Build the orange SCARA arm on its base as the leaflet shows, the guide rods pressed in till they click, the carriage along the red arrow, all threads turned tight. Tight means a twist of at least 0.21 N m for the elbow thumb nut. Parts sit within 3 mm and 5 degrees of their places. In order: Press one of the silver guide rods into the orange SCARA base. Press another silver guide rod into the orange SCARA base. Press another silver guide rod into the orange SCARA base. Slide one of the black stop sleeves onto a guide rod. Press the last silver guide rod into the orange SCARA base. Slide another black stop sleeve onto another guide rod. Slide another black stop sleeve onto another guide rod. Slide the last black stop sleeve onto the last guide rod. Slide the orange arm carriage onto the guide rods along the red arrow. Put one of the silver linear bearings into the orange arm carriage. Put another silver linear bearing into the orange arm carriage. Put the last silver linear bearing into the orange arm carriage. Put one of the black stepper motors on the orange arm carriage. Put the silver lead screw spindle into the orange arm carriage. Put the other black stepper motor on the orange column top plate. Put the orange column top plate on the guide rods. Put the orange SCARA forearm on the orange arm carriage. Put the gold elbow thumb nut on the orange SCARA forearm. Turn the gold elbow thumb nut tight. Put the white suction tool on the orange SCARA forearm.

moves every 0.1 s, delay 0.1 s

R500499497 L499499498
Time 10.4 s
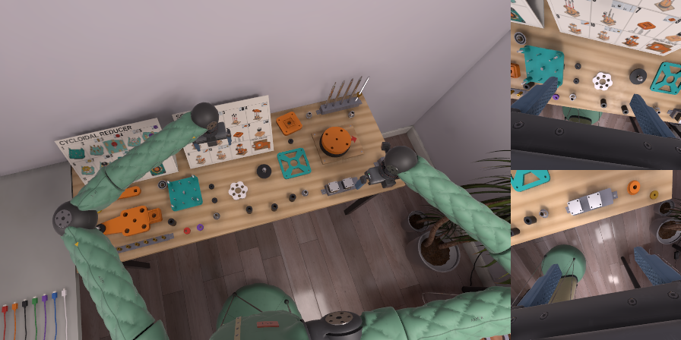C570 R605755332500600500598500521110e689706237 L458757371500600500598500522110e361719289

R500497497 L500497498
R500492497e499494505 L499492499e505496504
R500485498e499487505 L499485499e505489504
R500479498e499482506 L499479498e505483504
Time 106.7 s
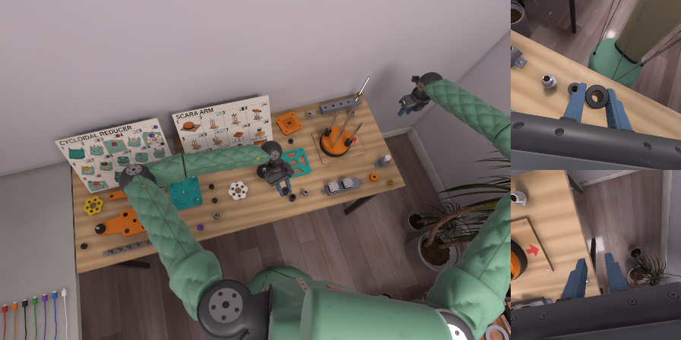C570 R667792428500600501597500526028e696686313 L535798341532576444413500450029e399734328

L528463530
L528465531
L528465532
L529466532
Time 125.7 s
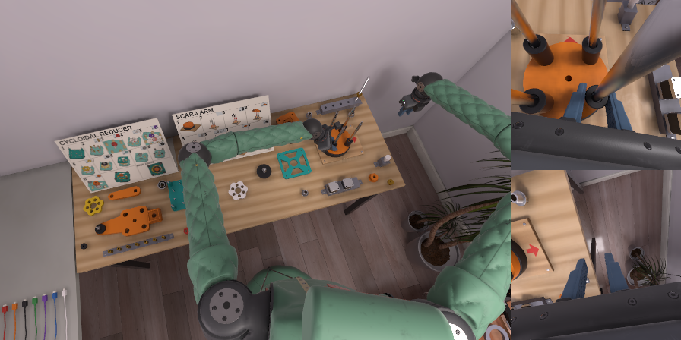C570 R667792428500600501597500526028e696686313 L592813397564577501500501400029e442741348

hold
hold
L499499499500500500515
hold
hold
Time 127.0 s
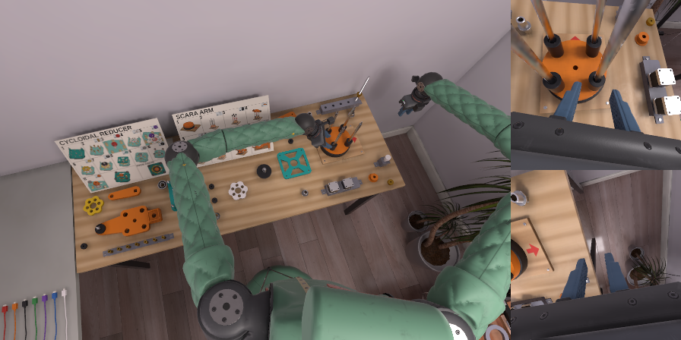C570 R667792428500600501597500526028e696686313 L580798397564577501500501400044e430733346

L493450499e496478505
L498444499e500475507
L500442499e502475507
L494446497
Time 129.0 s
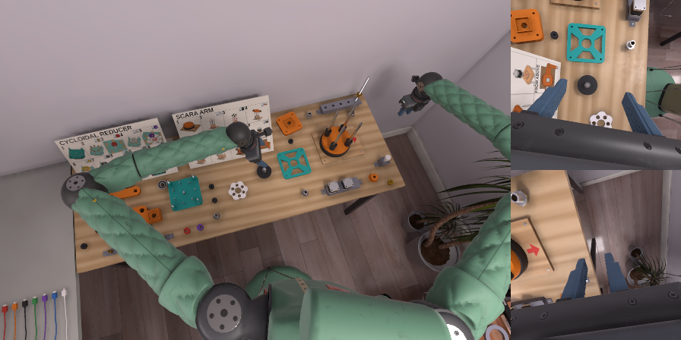C570 R667792428500600501597500526028e696686313 L501774366541591505510500401088e368706302

L448511478499498507500e477495465
L449511479499498506500
L448511478499498506500
L447512478499498507500
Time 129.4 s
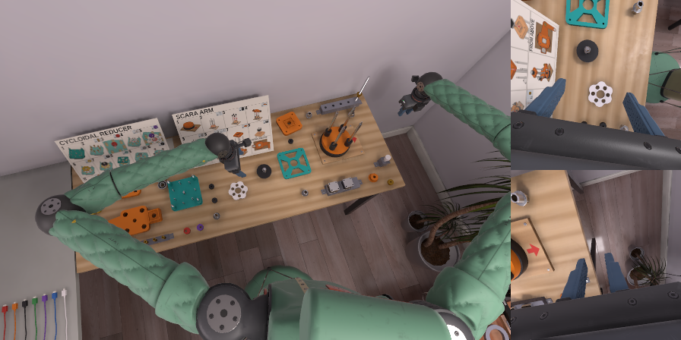C570 R667792428500600501597500526028e695686314 L479780357533594505513500401088e358703283

L449511479499498507500
L449512479499498507500
L449512479499498506500
L449512478499498506500
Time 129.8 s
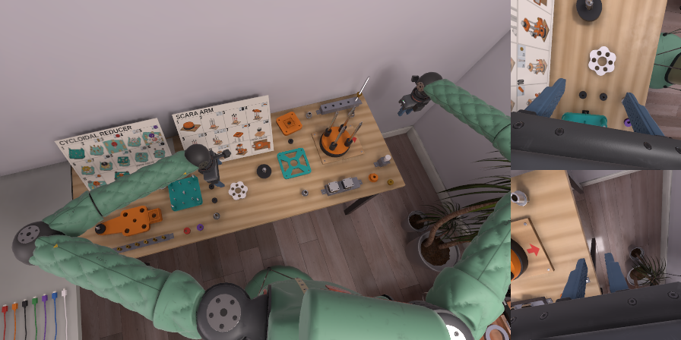C570 R667792428500600501597499526028e695686314 L457785348524597504516501401088e351701265

L448512478499497506500
L448512478499497507500
L449513478499498507500
L450514478498498506500
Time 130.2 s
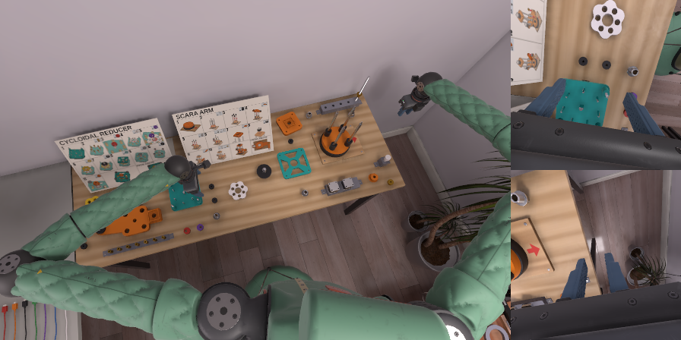C570 R667792428500600501597499526028e695686314 L432792338514599503520501402088e346698246

L449514478498498506500
L448514479499498506500e497494471
Re495507506 L450514479499498505500e498497472
L449516478499498505500
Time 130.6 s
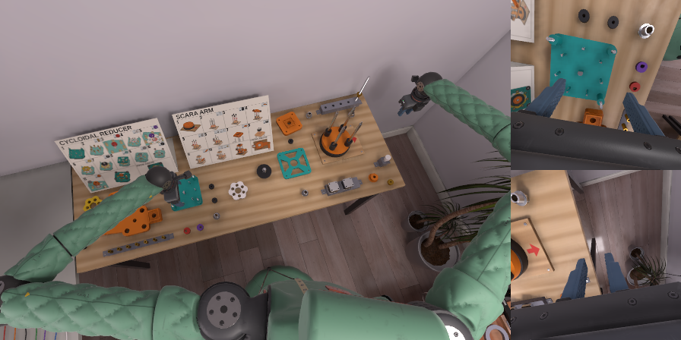C570 R667792428500600501597499526028e695687314 L413798330508600502523500403088e345695230

L451515479499498505500
L451519478499498506500
L452521480499499505500
L456524481499499504500
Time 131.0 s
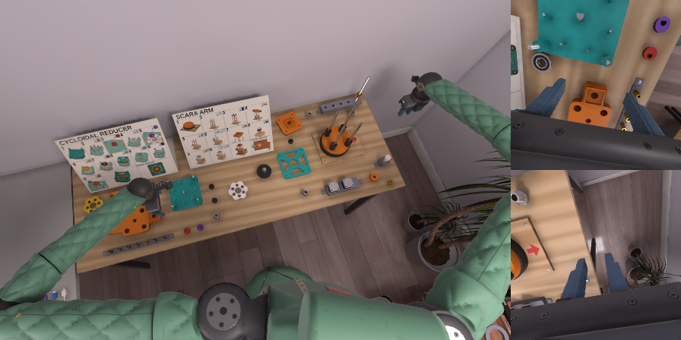C570 R667792428500600501597499526028e695687314 L392806322501600500525500403088e345691220

L460527483499499504500
L471526487499499503500
L484522491500499502500e499505508
L494513496e499506508
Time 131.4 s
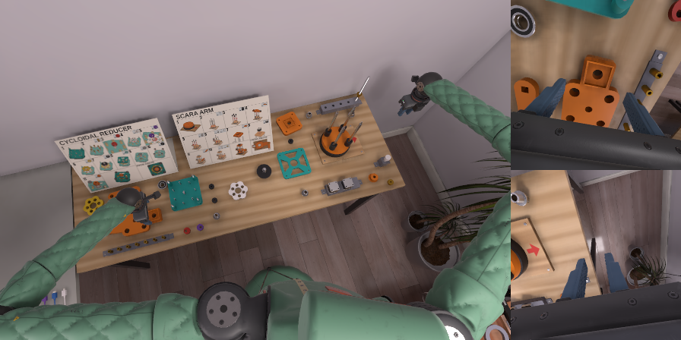C570 R667792428500600501597499526028e695687314 L380817317497600499526500403088e345691218

hold
hold
hold
hold
hold
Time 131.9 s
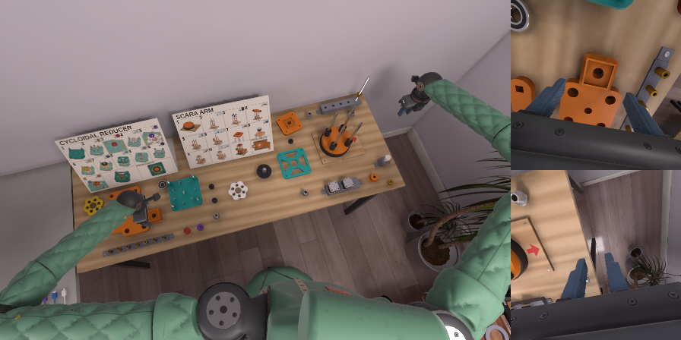C570 R667792428500600501597499526028e695687314 L379819317497600499526500404088e345691218

hold
L502498500
L503498500
L502498499
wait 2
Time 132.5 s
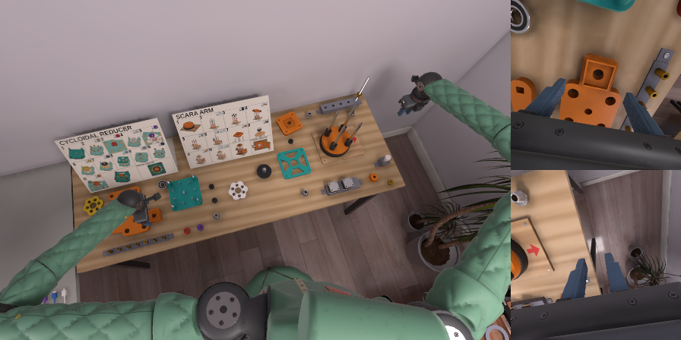C570 R667792428500600501597499526028e695687314 L379819317497600499526500404088e345691219

L501506499
L502514498
L502520499500501501500
L501523499
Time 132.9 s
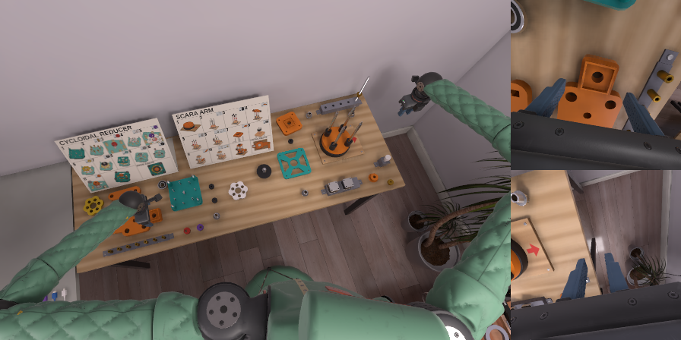C570 R667792428500600501597499526028e695687314 L380824317496600499526500403088e345692223

L501521499
L501517499500500500500
L501512499
L501508498
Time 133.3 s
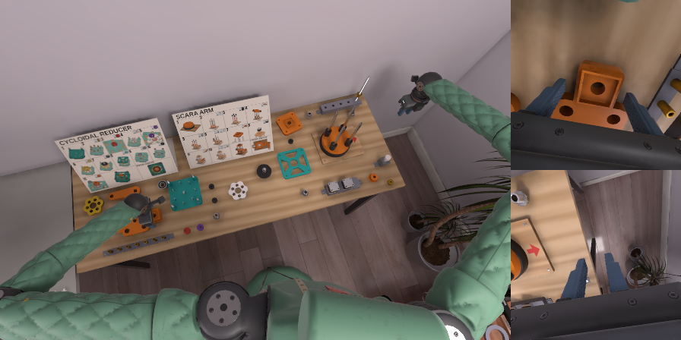C570 R667792428500600501597499526028e695687314 L380833317496600499526500403088e345694228

L500503499
L500500499
hold
L501498499500500500460
L501498499500500500460
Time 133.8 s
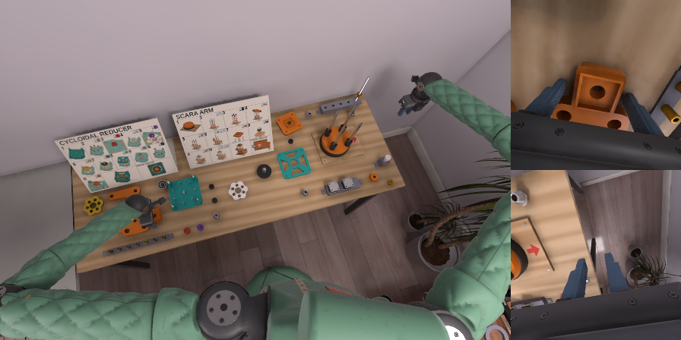C570 R667792428500600501597499526028e695687314 L380834317496600499526500403088e345695229

L501498499500500500460
L501498499500500500460
L501498499500500500460
L501498499500500500490
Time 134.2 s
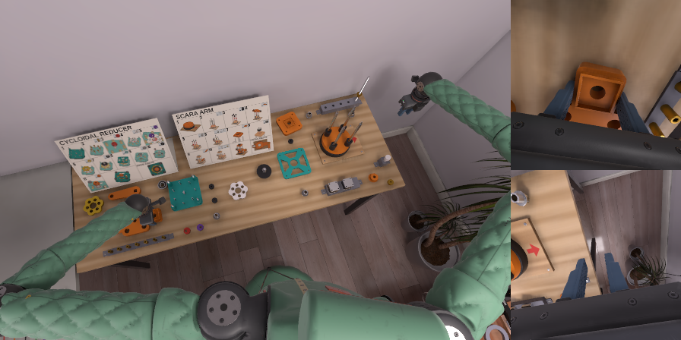C570 R667792428500600501597499526028e695687314 L380834317496600499526500403060e345695229

L501498499500500500490
L500498499500500500490
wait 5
L501489499
L502477499
L504461501500501501500
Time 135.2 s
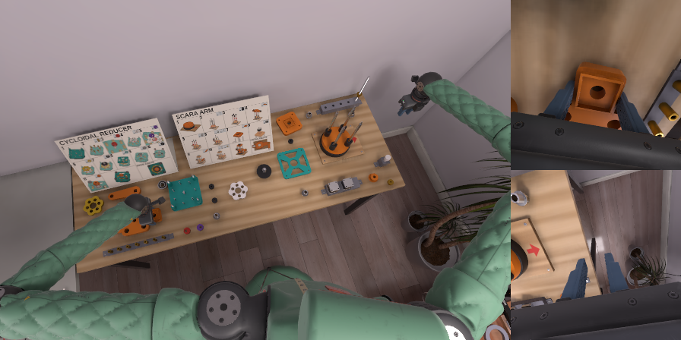C570 R667792429500600500597499526028e695687314 L380830317497600499526500403060e345693226

L509450503500503501500e500496482
L515445505500505501500e501498485
L521446508500508500500e501500493
L527451511500510500500e500501502
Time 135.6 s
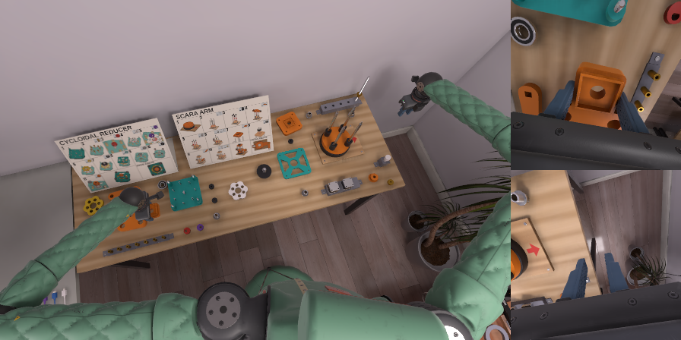C570 R667791428500600501597499526028e695687314 L385809319497600500519500402060e345691217

L532453514500512500500e500503511
L536457516500514501500e499506519
L539460516500515501500
L541462517500516501500
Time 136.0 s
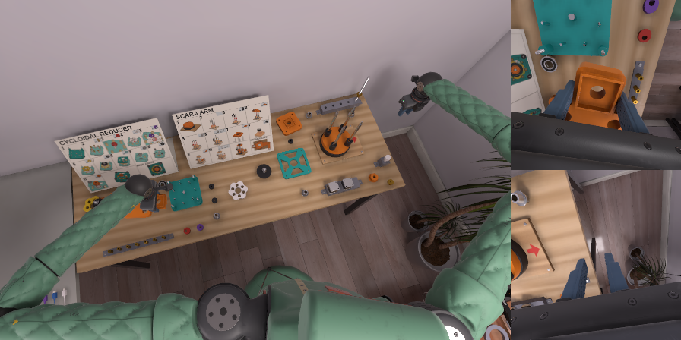C570 R667792428500600500597499526028e695687314 L400791326496600500499500400060e345692220

L543465517500517500500
L544469518500519500500
L545470519500520500500
L545473519500520501500
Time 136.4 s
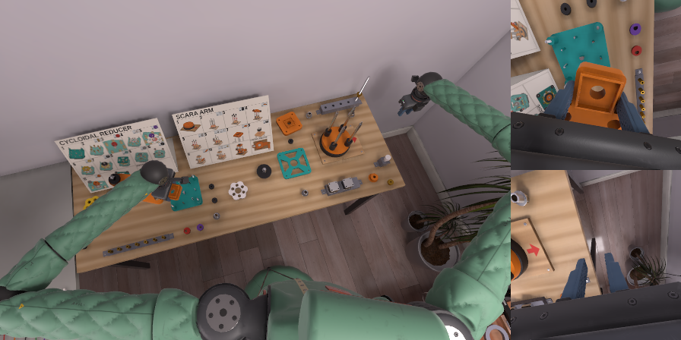C570 R667792428500600501597499526028e695687314 L418778334497600501472500404060e345694234

L543476518500519501500
L543478517500519501500
L542479517501519500500
L541481517501519500500
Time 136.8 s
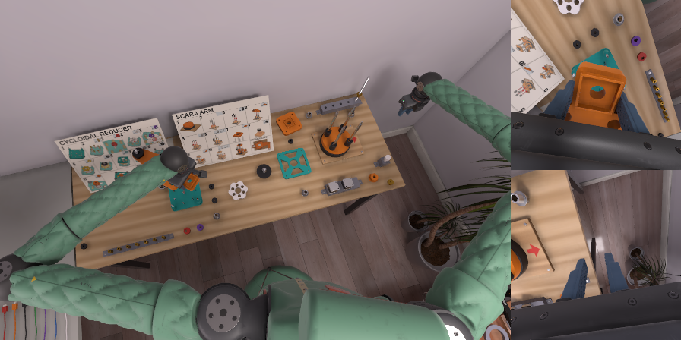C570 R667792429500600500597499526028e695687314 L436770342497600501446500416060e347697252

L541481517501519501500
L540483516501519501500e516502554
L540484517501520500500
L539485517501519500500
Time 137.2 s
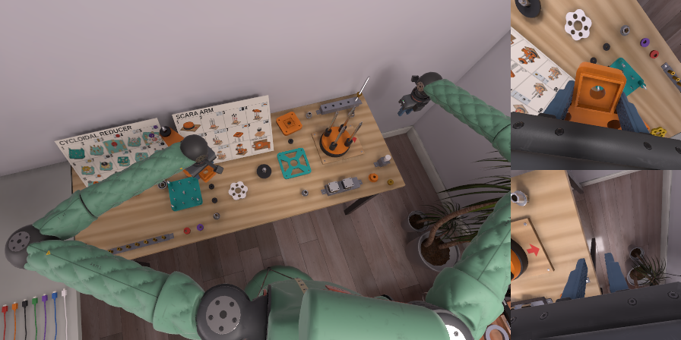C570 R667792428500600501597499526028e695687314 L452763349498600503425500434060e352698271

L540486515500519501500
L539487515501519501500
L539487516501519500500
L539488516501519500500
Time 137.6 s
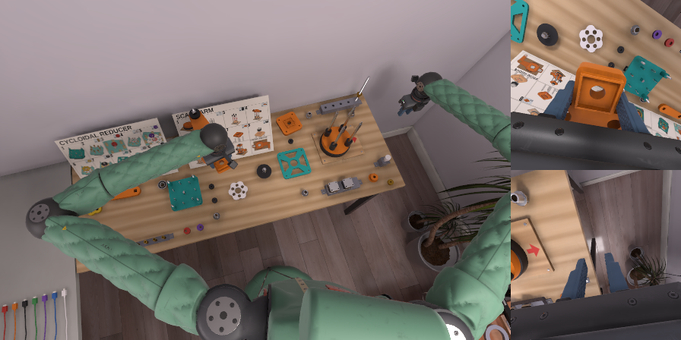C570 R667792428500600501597499526028e696687313 L469759357499600502409500458060e361699290

L539489515501519500500e528499546
L540489516502520500500e528498544
L539489516502520500500e529499542
L538491515501519500500e530501540
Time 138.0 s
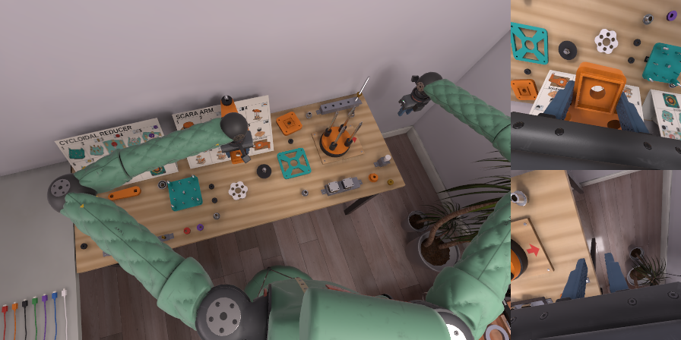C570 R667792428500600501597499526028e696687313 L485755364500600503401500486060e371698306

L539491516501519500500e534501541
L539492516501519500500e534500539
L538493515501518500500e534501536
L539493516502519500500e535500535
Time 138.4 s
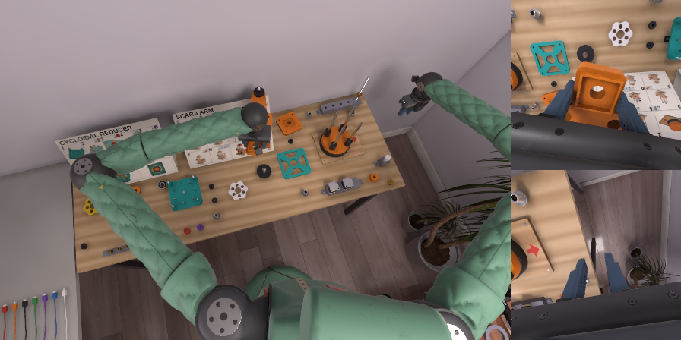C570 R667792428500600500597500526028e696686313 L501753371500600502401500514060e384698321

L539493516502519500500
L538494516501519499500
L540493517501519499500
L540495517502519499500
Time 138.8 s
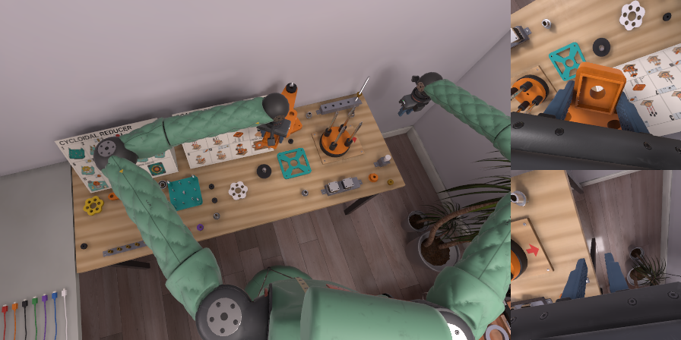C570 R667792428500600501597500526028e696686313 L518751378501600502409500542060e398697334

L540496516502519499500
L540496516501519499500e541501526
L541497517501519499500e542499525
L542498518501519499500
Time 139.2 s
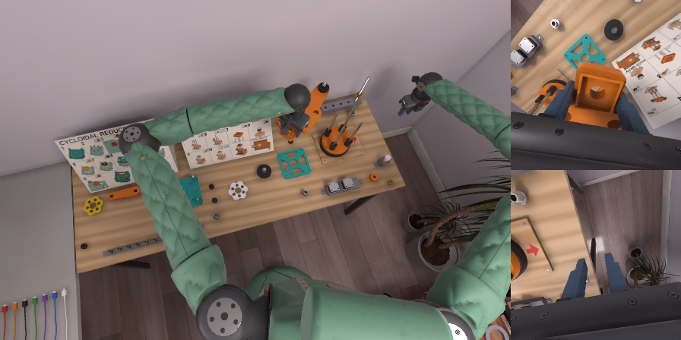C570 R667792428500600501597500526028e696686313 L536750386502600501425501566060e414696345

L542500518501519499500
L544499519502519499500
L544502519502518499500
L546504519501519499500
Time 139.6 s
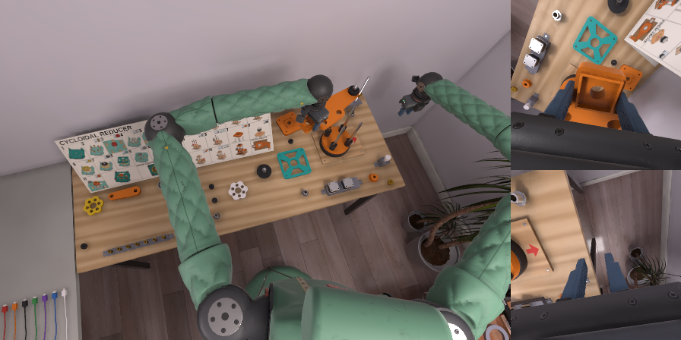C570 R667792428500600501597500526028e696687313 L555751394502600501447500585060e433697353

L546507520501519499500
L546512519501518499500
L541516517501515499500
L526517511501509498500
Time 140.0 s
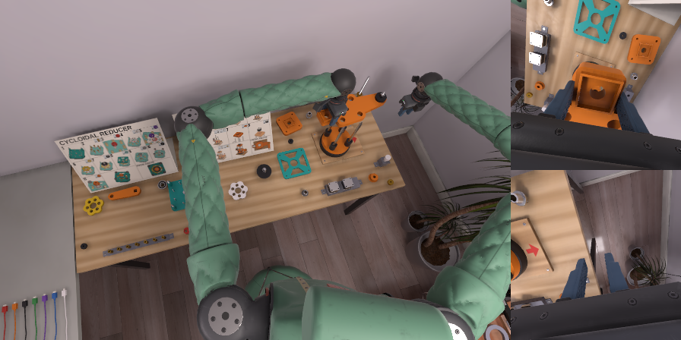C570 R667792428500600501597500526028e696686313 L574757403502600500470501595060e453700359

L512515505501505498500
L502508501
hold
hold
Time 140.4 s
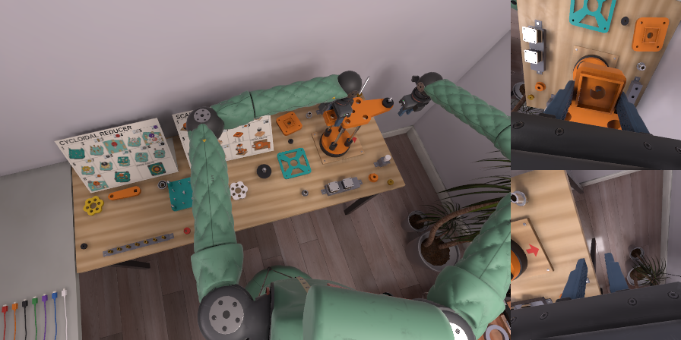C570 R667792428500600501597500526028e696686313 L577761404503600500475500597060e456702359

hold
hold
hold
L498498499501500498500
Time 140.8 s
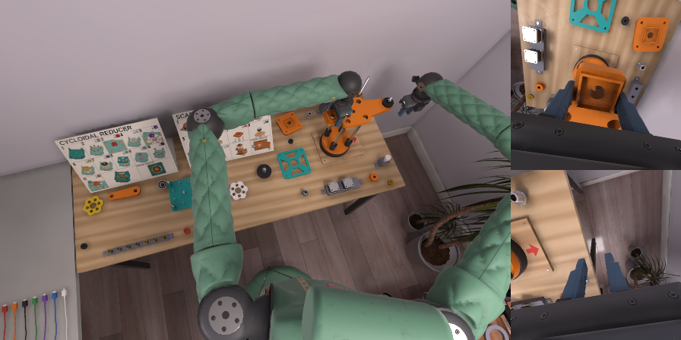C570 R667792428500600501597500526028e696686313 L578761404503600500474500597060e457702360

L497498498
hold
L498497499
hold
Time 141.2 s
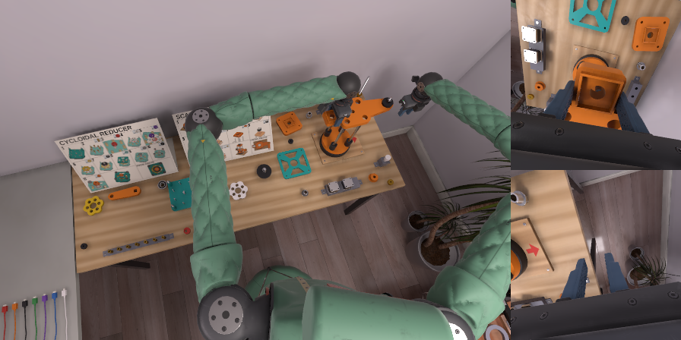C570 R667792428500600501597500526028e696686313 L577761404504600501474500597060e455703359

hold
L499499498
L499501497
L498502497
L498502498
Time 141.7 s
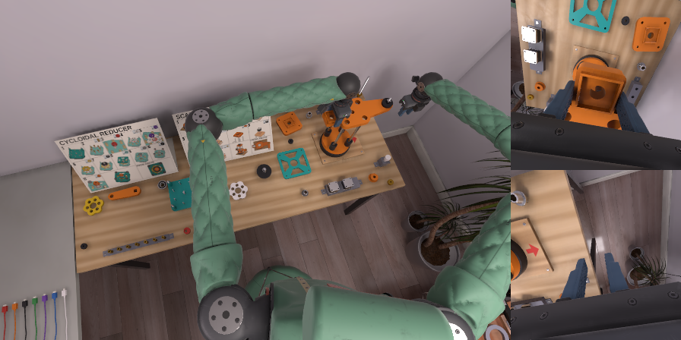C570 R667792428500600501597500526028e696686313 L577763404504600501474500597060e455703359

L499503498
L500503498
L499503499
L499503499
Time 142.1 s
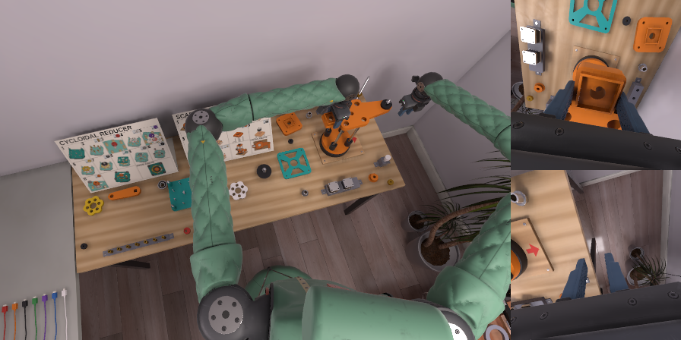C570 R667792428500600501597500526028e696686313 L577765404504600501474500597060e455704359

L499503499
L499503499
L499503499
L499503499
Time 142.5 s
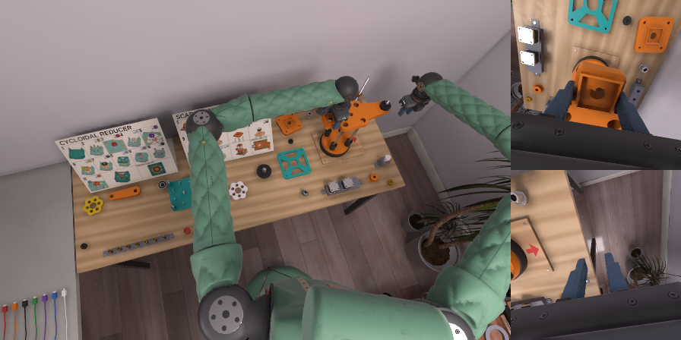C570 R667792428500600501597500526028e696686313 L577767404504600501474500597060e455706359

L499503499
L499503498
L499503498
L499503499
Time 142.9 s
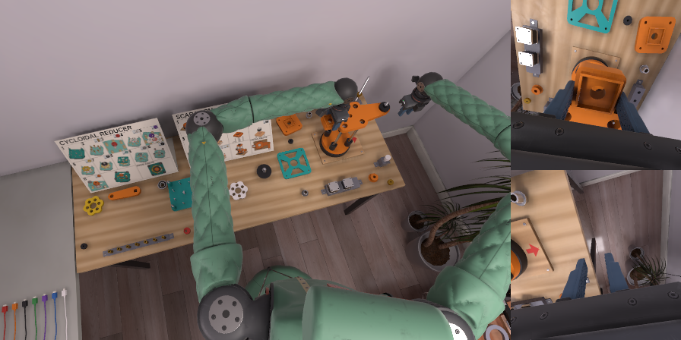C570 R667792428500600501597500526028e696686313 L577769403503600501474500597060e455707359

L499504499
L499504499
L499503499
L499502499
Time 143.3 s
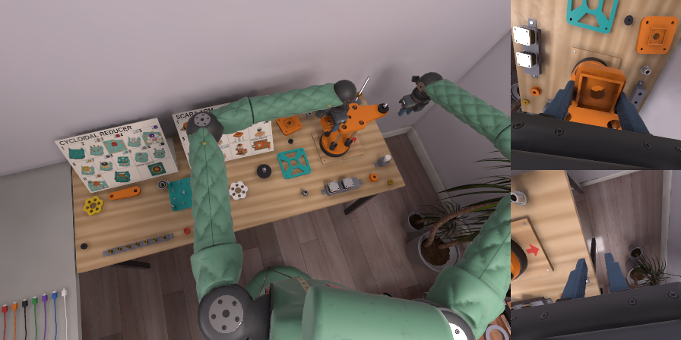C570 R667792428500600501597500526028e696686313 L577772404504600501474500597060e455708359

L499502499
L499503499
L499503499
L499503499
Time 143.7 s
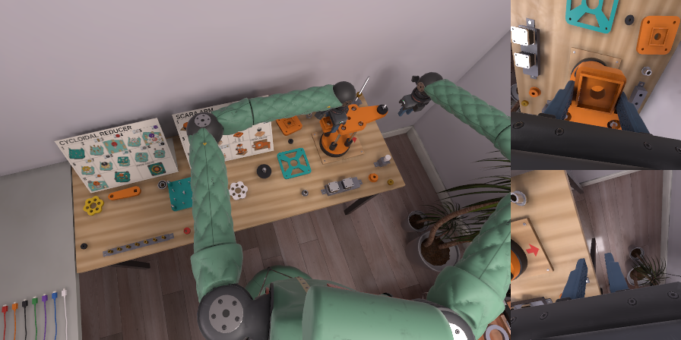C570 R667792428500600501597500526028e696686313 L577774404504600501474500597060e455709359

L499501499
hold
L500498498
hold
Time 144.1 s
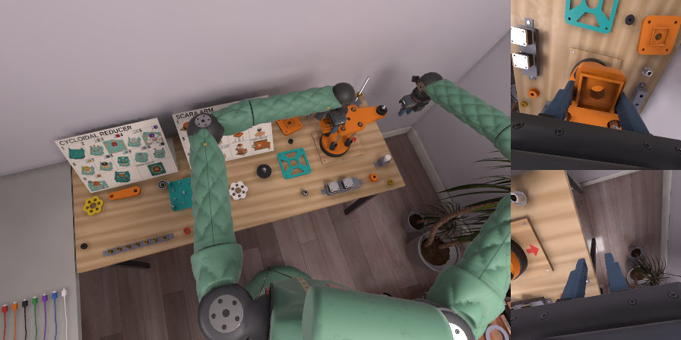C570 R667792428500600501597500526028e696686313 L577775403504600501474500597060e456710359

L499498499
L499501499
L499506499
L500511498
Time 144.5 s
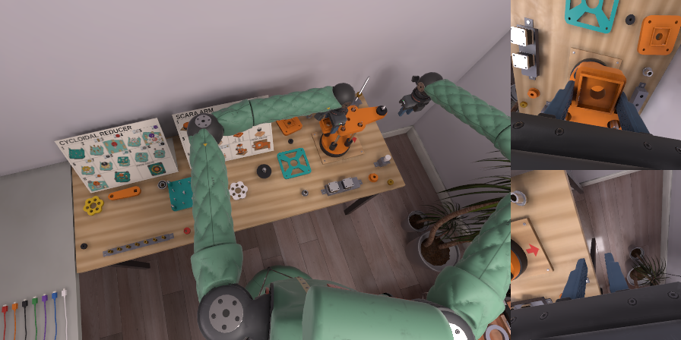C570 R667792428500600501597500526028e696686313 L577777404504600501474500597060e456711359

L500513498
L499518498
L499523499
L499527499
